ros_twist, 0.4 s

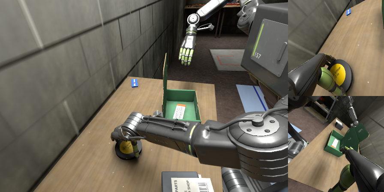R 251 -385 974, 0 1 -100, 38 92 1, 96, tips 15 -36 106, 21 130 107, 4 130 108, -12 131 104, -31 124 85. L 597 87 829, 0 1 -100, -57 82 0, 96, tips 14 14 122, 21 -104 124, 4 -104 126, -13 -100 122, -28 -99 105. Base. Camera 507 516 1356, 3 -83 -56, -100 1 -6

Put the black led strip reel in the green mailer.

right_twist: {linear: {x: 0.000, y: 0.000, z: 0.000}, angular: {x: 0.00, y: 0.00, z: 0.00}}
right_gripper: {position: 0.096}
right_thumb: {thumb_x: 0.000, thumb_y: 0.000, thumb_z: 0.000}
right_index: {index_x: 0.000, index_y: 0.000, index_z: 0.000}
right_middle: {middle_x: 0.000, middle_y: 0.000, middle_z: 0.000}
right_ring: {ring_x: 0.000, ring_y: 0.000, ring_z: 0.000}
right_little: {little_x: 0.000, little_y: 0.000, little_z: 0.000}
left_twist: {linear: {x: -0.025, y: 0.027, z: 0.106}, angular: {x: 0.00, y: 0.00, z: 0.00}}
left_gripper: {position: 0.089}
left_thumb: {thumb_x: 0.002, thumb_y: 0.002, thumb_z: 0.000}
left_index: {index_x: 0.000, index_y: 0.000, index_z: 0.000}
left_middle: {middle_x: 0.000, middle_y: 0.000, middle_z: 0.000}
left_ring: {ring_x: 0.000, ring_y: 0.000, ring_z: 0.000}
left_little: {little_x: 0.000, little_y: 0.000, little_z: 0.000}
cmd_vel: {linear: {x: 0.000, y: 0.000}, angular: {z: 0.000}}
